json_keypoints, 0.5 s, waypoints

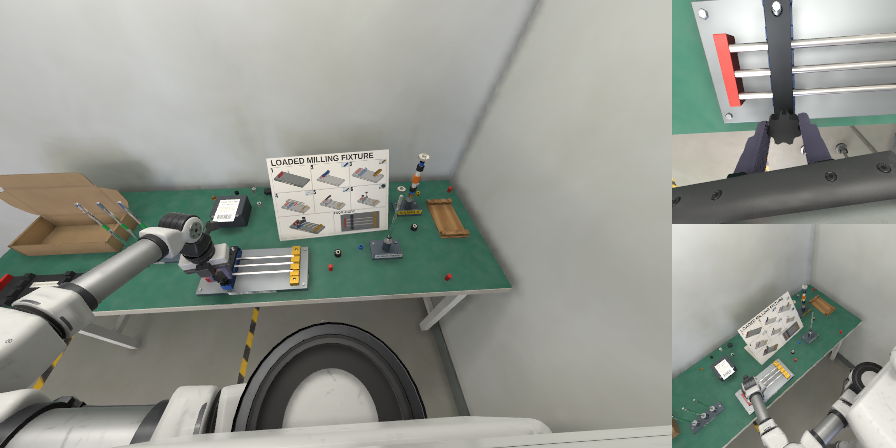R 574 321 87, 0 0 -100, 18 -98 0, 34. Base. Head -3 50. Camera 247 -4 696, 64 -3 -77, -5 -100 0
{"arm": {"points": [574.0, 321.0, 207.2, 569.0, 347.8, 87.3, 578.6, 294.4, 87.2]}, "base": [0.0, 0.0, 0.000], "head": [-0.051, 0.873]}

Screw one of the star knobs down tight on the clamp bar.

{"arm": {"points": [574.0, 321.4, 207.4, 581.9, 327.0, 87.4, 565.7, 315.2, 87.4]}}
